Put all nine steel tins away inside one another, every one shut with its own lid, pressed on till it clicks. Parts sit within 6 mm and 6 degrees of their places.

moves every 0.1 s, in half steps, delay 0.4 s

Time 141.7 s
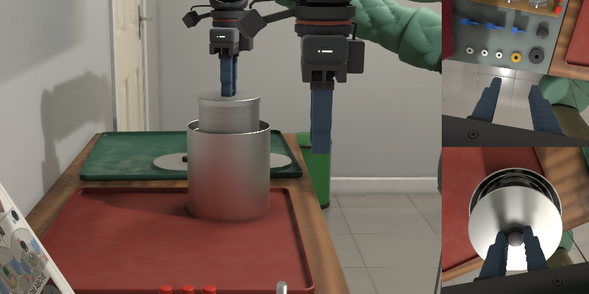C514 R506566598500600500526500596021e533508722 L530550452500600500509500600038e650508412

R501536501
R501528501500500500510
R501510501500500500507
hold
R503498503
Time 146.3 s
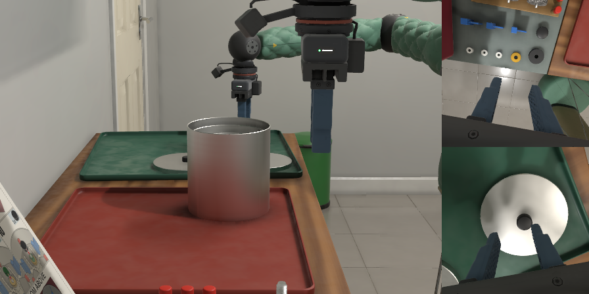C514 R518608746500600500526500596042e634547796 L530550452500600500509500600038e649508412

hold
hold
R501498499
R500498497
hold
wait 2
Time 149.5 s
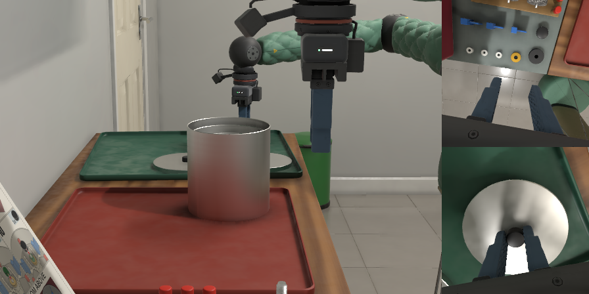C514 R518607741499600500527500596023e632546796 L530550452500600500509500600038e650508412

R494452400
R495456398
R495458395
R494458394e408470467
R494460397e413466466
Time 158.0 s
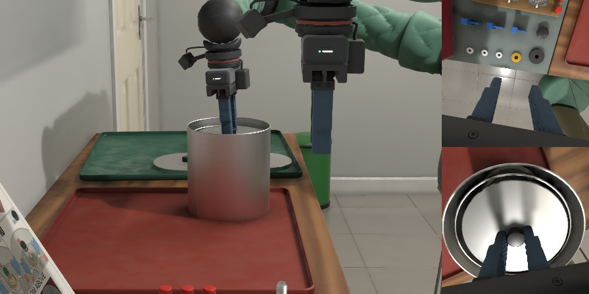C514 R506579598508600501527497596023e529516721 L530550452500600500509500600038e650508412

R503506503496500501500
R503512503
R503520503
R503530503500500500500
R504534504 L501498501
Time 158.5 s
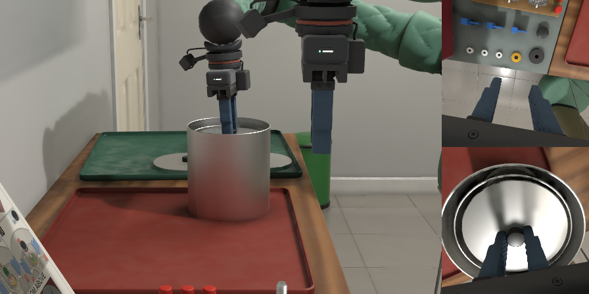C514 R506579599507600498527500596023e530516723 L530550452500600500509500600038e650508412

R504536504
hold
hold
hold
R506514503
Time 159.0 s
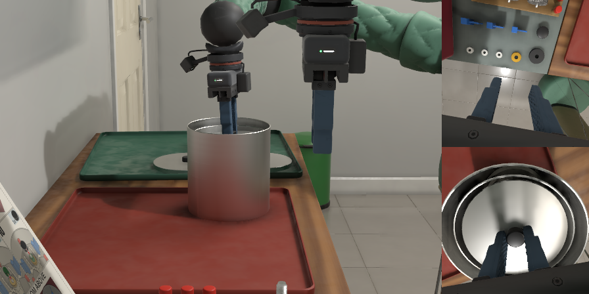C514 R506580599506600496527502596023e530518724 L531550452500600500509500600038e649508412

R507496501504500499500
R506482500506500506500
R504470501506500514500
R504454501503500514500e506462492
R503448503e506470494
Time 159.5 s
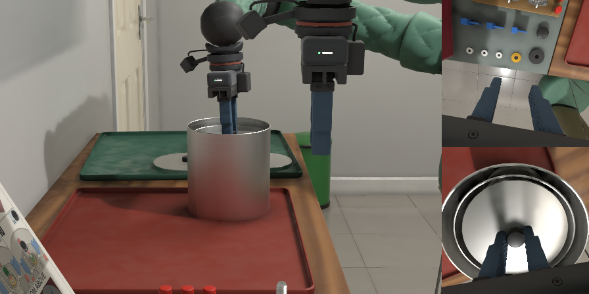C514 R506580599506600497527502596023e530518724 L530550452500600500509500600038e649508412

R500454503500500500500e503480494
R500470503
R501482501
hold
hold
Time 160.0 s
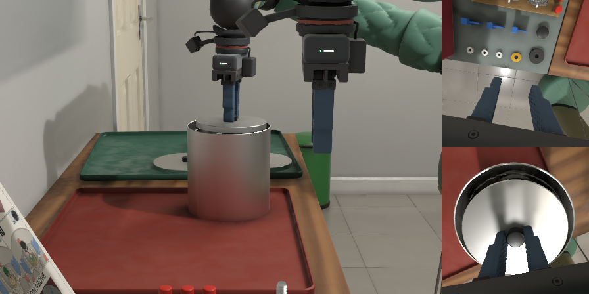C514 R507570598499600499527501596023e532510723 L531550452500600500509500600038e650508412

hold
R500512500504500499500
R499528499507500496500
R500538497506500497500
R501538499504500499500
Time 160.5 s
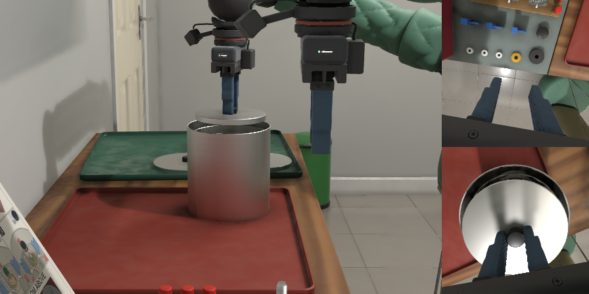C514 R506568598500600500527501596023e532509723 L530550452500600500509500600038e650508412

R501530501
R503518503
R504508504
R504500504
R503498506
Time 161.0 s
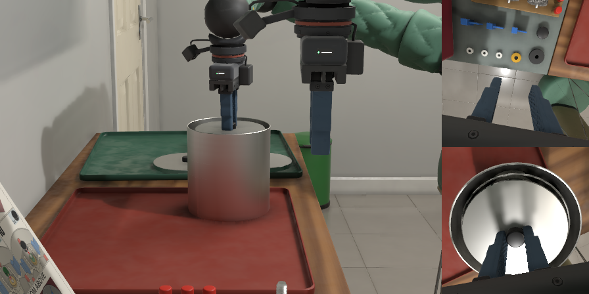C514 R506578598502600504527495596023e529512719 L530550452500600500509500600038e650508412

R503500506
R503502506
R501504504
R503504503497500500500
R503506503496500501500
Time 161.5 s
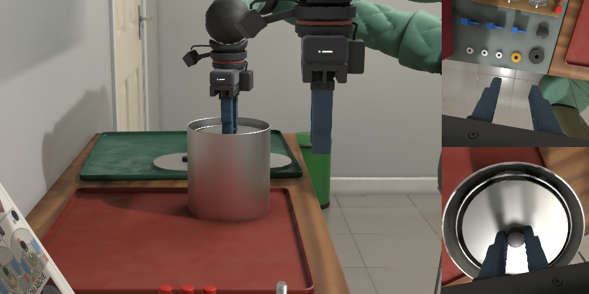C514 R506579599502600504527496596023e530513720 L530550452500600500509500600038e650508412

R503512503e496506496
R503520503500500500500
R503530503
R503538503
R503538503
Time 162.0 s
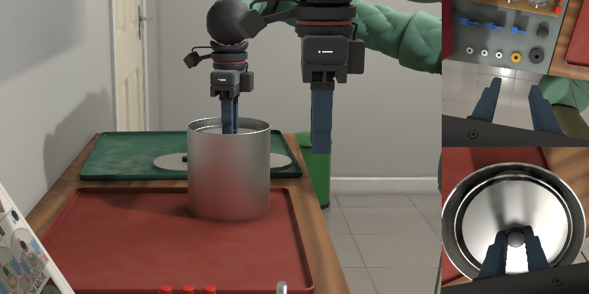C514 R506580599501600500527500596023e530515722 L530550452500600500509500600038e650508412

hold
hold
hold
R503516503503500500500
R503496503501500501500
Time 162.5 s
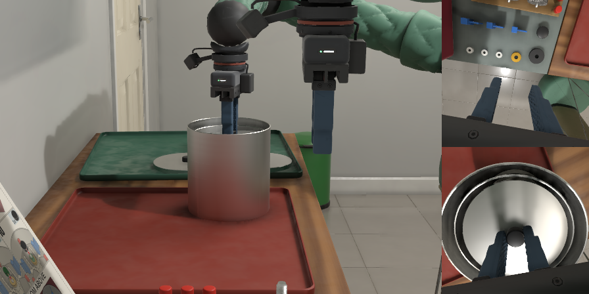C514 R506580599500600499527501596023e530515723 L531550452500600500509500600038e649508412

R503474500
R504450501e504470493
R506432503500500503500
R506430509
R500446528
